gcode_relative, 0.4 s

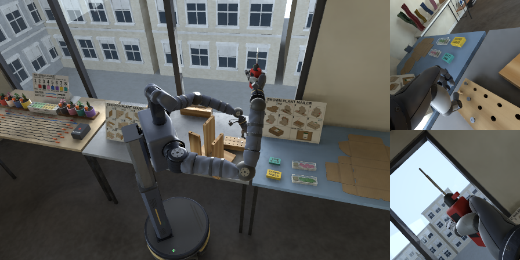R 548 -48 1532, -15 99 7, 95 13 28, 0, tips 24 33 125, 21 47 113, 6 33 95, -8 32 95, -26 44 104. L 647 82 874, 0 0 -100, -40 92 0, 9, tips 17 -30 106, 18 -64 108, 6 -43 74, -10 -40 66, -21 -39 60. Base. Camera -79 -1076 2225, 21 71 -67, 93 -35 -8

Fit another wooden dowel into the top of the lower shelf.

T2 G91 G1 X0.4 Y0.0 Z-17.5 A0.0 B0.0 C0.0 S8.5
